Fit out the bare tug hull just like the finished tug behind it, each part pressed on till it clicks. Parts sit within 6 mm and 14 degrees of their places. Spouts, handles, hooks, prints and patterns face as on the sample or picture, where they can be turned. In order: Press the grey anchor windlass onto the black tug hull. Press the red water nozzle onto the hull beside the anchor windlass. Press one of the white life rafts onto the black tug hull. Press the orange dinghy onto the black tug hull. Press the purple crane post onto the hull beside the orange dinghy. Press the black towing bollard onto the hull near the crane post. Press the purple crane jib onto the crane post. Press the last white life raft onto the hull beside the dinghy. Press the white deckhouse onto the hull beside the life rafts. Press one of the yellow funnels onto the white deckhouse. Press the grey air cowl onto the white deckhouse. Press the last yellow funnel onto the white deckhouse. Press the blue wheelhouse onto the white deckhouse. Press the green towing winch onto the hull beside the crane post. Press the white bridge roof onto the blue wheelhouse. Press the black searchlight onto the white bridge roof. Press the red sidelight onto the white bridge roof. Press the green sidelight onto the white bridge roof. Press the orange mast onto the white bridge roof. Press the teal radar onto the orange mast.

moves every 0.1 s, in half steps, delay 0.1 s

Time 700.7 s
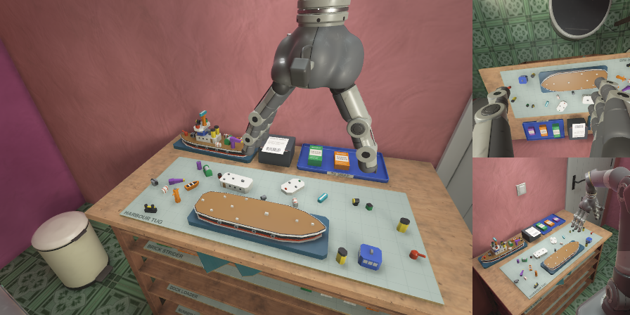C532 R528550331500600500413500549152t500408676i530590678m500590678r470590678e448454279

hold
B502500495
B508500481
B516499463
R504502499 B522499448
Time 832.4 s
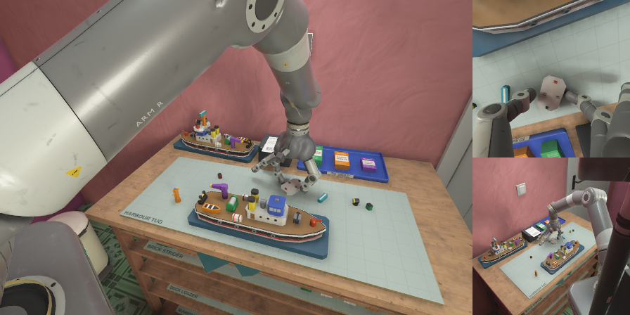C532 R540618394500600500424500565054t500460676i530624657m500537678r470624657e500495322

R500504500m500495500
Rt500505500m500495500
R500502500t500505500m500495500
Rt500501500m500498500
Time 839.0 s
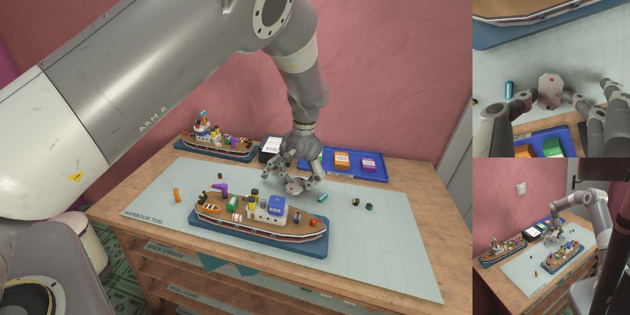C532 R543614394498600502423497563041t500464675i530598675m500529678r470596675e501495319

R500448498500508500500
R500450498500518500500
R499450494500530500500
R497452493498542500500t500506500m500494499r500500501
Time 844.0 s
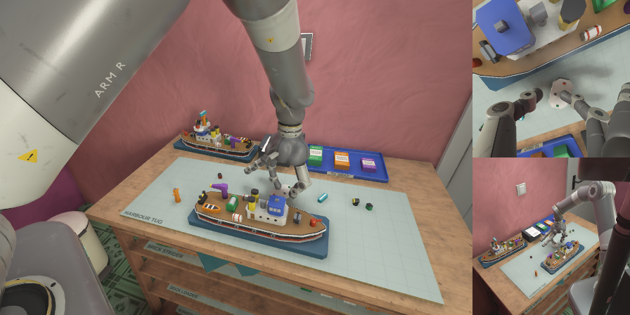C532 R532612381500600500433500574041t500467678i530625657m500531680r470624657e494481313

Rt500445500m500554500
Rt500456496m500545495
hold
Rt500484495
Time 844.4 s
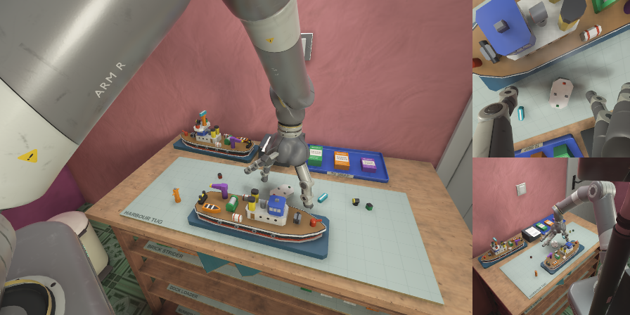C532 R532612381500600500433500574149t500415679i530625657m500588680r470624657e494482313

hold
Rt500495498
R500498498t500507499m500492499
R500494498t500512500m500488500
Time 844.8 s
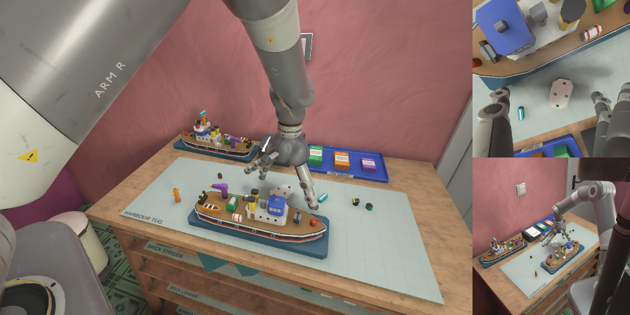C532 R532612381500600500433500574152t500410677i530625657m500588679r470624657e494481313

R500492500500502500500t500510499m500490499
R500492502t500509499m500490499
R501492504t500507499m500489499
R499492504500502500500t500507500m500488500
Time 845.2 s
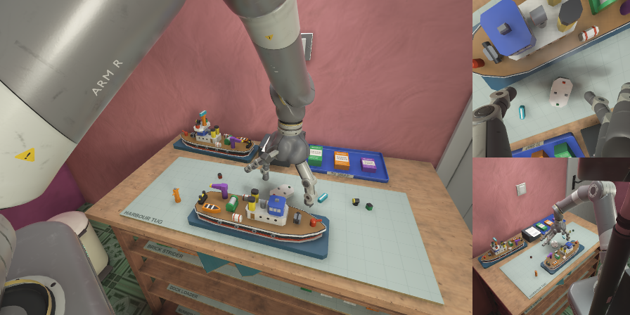C532 R532610381500600500434500575126t500423676i530625657m500572678r470624657e493481313

R499494504500504500500t500507499m500487500
R499496506500504500500t500507499m500487500
R499498506500504500500t500507499m500488500
R499498506500504500500t500508500m500487500
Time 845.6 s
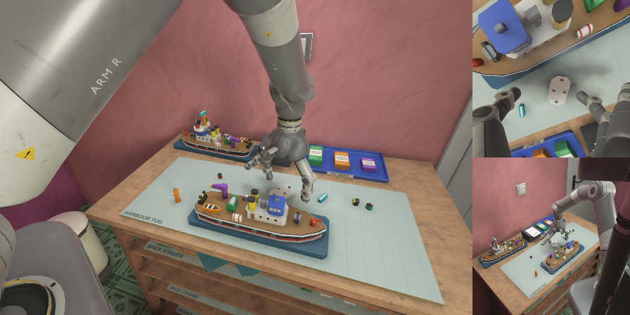C532 R531609383500600500436500577102t500431676i530625657m500556678r470624657e493481313

R500498508500504500500t500509500m500488496
R500500508500504500500t500510500m500488491
R498502509500504500500t500510500
R498502509500504500500t500510500m500495492
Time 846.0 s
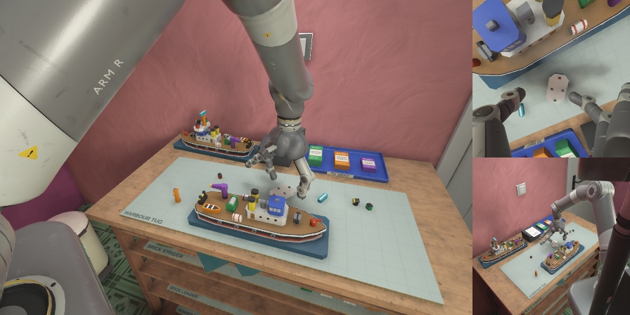C532 R531609384500600500439500579077t500441676i530625657m500541670r470624657e493481315

R499502506500504500500t500510500m500497494
R499502506500504500500t500511494m500498496
R499504506500504500500t500512489
R499504506500504500500t500510491m500499499
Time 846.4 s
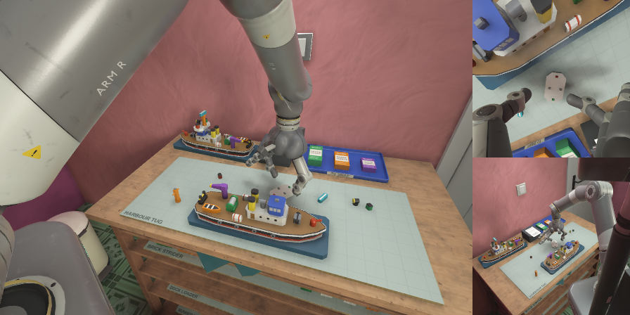C532 R531610386500600500441500581060t500454671i530625657m500538664r470624657e493482316

R499504506500504500500t500502503i500498501m500495499r500498502
R499504506500504500500t500497503i500499500m500500501r500500499
R499506506500504500500t500502495i500501499m500501500r500500499
R499506504500504500500t500503496i500501499m500499500r500501499
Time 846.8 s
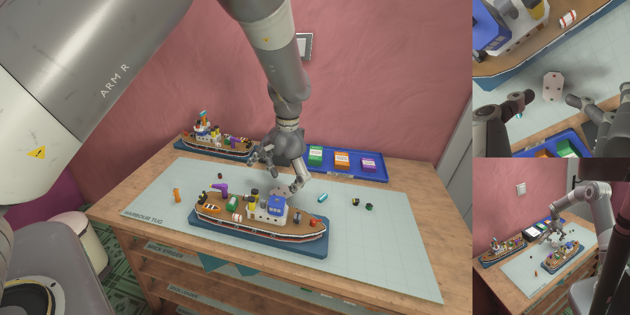C532 R531611387500600500444500583055t500458669i530624657m500536665r470623658e493483317

R498506502500504500500t500504497i500496503m500495498r500498502
R500506502500504500500t500501496i500501500m500501500r500501500
R500508502t500500497
R500508502500502500500r500501499
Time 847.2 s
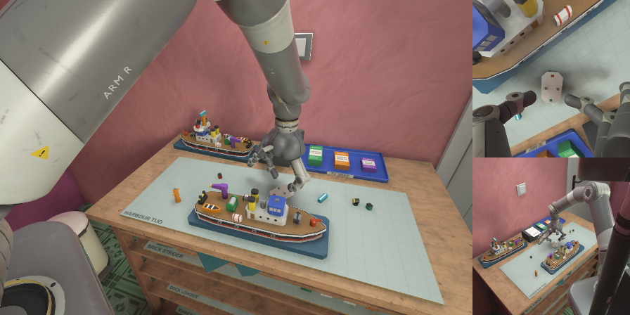C532 R531612388500600500446500584051t500462663i530624657m500536664r470625657e493484318

R500508500t500499499
R500508500
R498508500
R498506500
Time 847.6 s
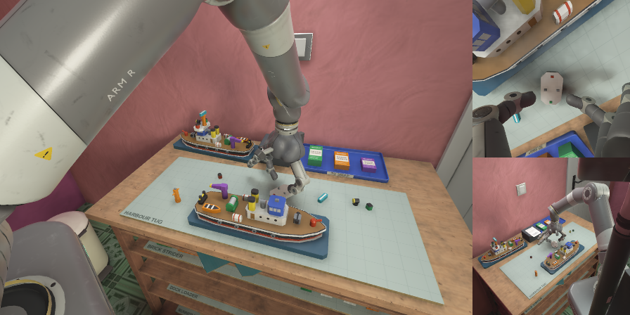C532 R531614388500600500447500585053t500461662i530625656m500537664r470624657e494485319

R500506500
R500508500
R500508500
R500508500
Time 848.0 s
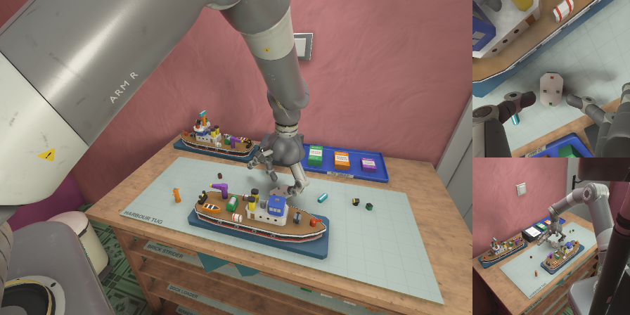C532 R531616388500600500447500585053t500461662i530625656m500537664r470625657e494486320

R500508500
R500508500
R500506500
hold
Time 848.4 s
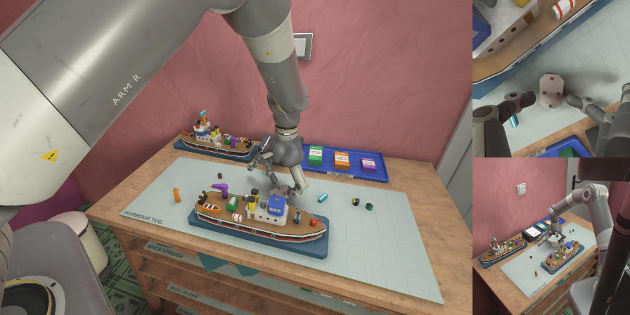C532 R531617388500600500447500585053t500461662i530625656m500537664r470625657e494487320

R500502500
hold
hold
hold
R500506500t500501500i500499501m500499500
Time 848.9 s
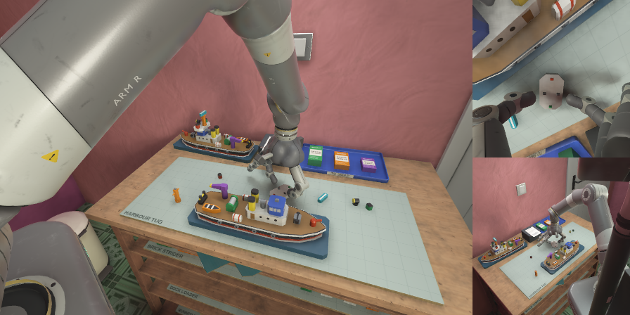C532 R531618388500600500447500585053t500461662i530625656m500537664r470625657e495487320

R500514500t500503499i500497503m500496499r500497503
R500520500t500501499i500499501m500499499r500500501
R500520500t500503499i500497502m500496499r500497502
R500518498t500504498i500494505m500494498r500495504
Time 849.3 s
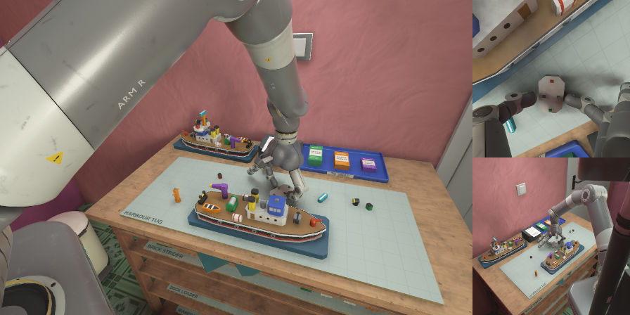C532 R531622388500600500447500585048t500463661i530623659m500534663r470623659e496489321

R500514498t500504498i500492506m500493498r500491507
Rt500503499i500492506m500495498r500493505
R500502500t500497500i500506495m500505499r500509492
Rm500507499r500512490
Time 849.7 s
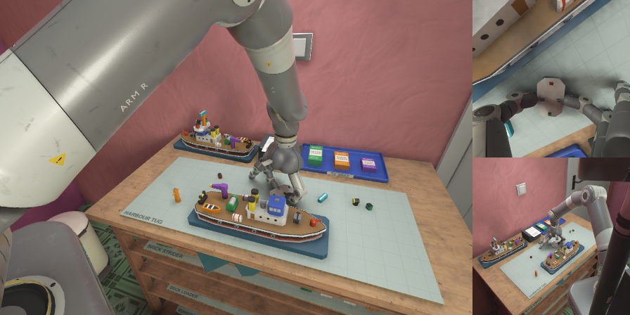C532 R531623388500600500446499584044t500464659i530617663m500532662r470614666e496490321

Rt500497500r500513489
R500502500t500503499m500498499
Rt500505499m500494499r500504497
Rm500494499r500501499
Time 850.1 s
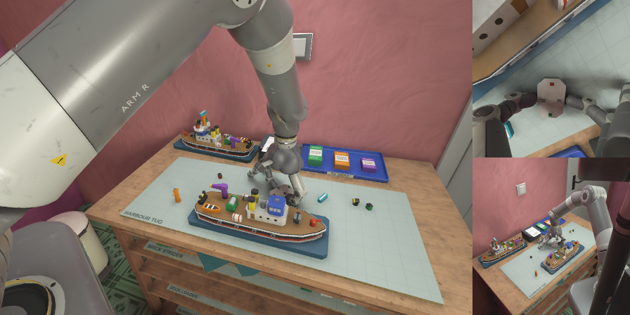C532 R531624388500600500447500585046t500465659i530624657m500534661r470625657e496490322

R500500500t500503499
Rt500499500m500497499r500499501
Rt500501500i500495504m500494498r500495504
Rt500503499i500493506m500492497r500493506
Ri500492506r500493506
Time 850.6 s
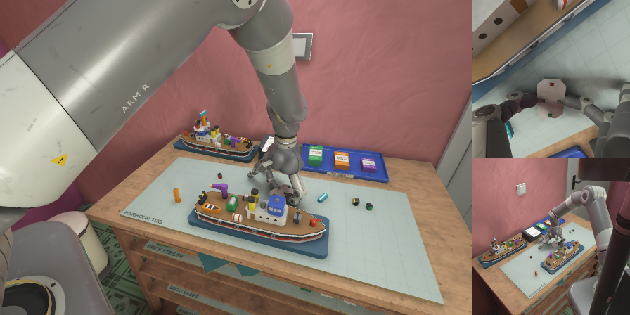C532 R531624388500600500447500585043t500465659i530620661m500531660r470621660e496490322

R500494500t500504498i500492506m500493498r500492506
R500486500t500504497i500492506r500492506
R500482498i500492505r500492506
R500484500t500506498i500492505m500492498r500492505
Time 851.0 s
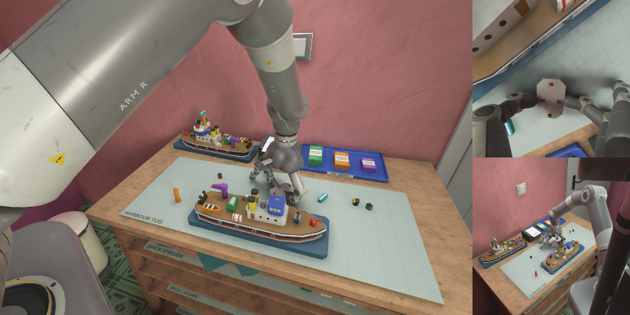C532 R531621388500600500447500585042t500465658i530611668m500531660r470612667e495489321

R500488500i500492505r500492505
Ri500492505r500494504
R500496500i500492505m500491497r500493504
Ri500493504r500496502
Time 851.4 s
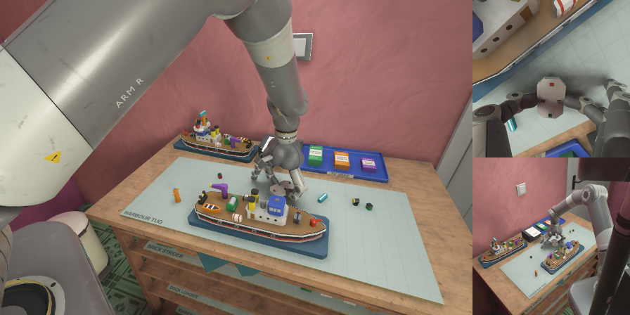C532 R531620388500600500447500585042t500466658i530601674m500531660r470603673e495488321

hold
Ri500498501r500498501
R500498500
R500486500
R500474500
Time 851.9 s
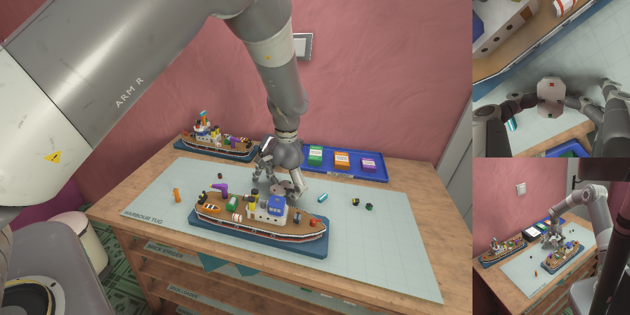C532 R531619388500600500447500585042t500466658i530597676m500531660r470599675e495487320

R500466498
R500466500
R500464500
R498466500500502500500
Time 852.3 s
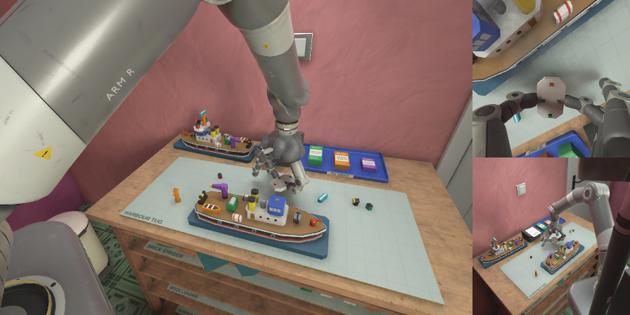C532 R531612388500600500447500585042t500466658i530597676m500531660r470599675e492483318

R499466496500514500500
R498466492500528500500
R498468488500542500500
R495470485500552500500
